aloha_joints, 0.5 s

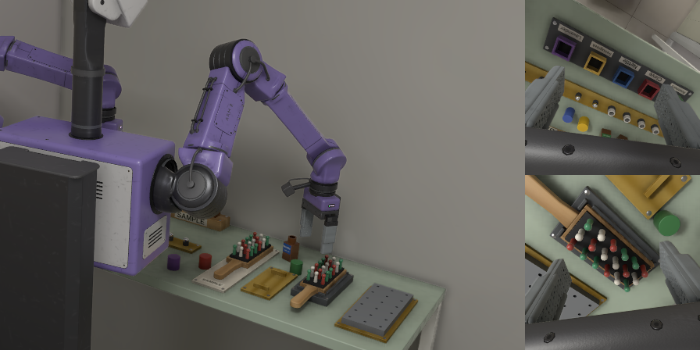R joints 149 -4 -35 115 43 -51 9, 412 -429 130, 1 0 -100, 73 69 1, 93. L joints 144 44 61 130 99 92 -127, 338 121 232, 0 0 -100, -13 99 0, 94. Torso joints 767. Base. Camera -1308 -760 847, 92 26 -31, 30 -95 10
[2.508, 0.766, 1.069, 2.273, 1.723, 1.611, -2.224, 1.00, 2.602, -0.071, -0.603, 2.007, 0.753, -0.895, 0.156, 0.99, 0.767, 0.000, 0.000, 0.000]

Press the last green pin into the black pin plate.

[2.508, 0.766, 1.069, 2.274, 1.722, 1.610, -2.223, 1.00, 2.728, -0.106, -0.613, 2.119, 0.693, -0.916, 0.046, 1.00, 0.767, 0.000, 0.000, 0.000]
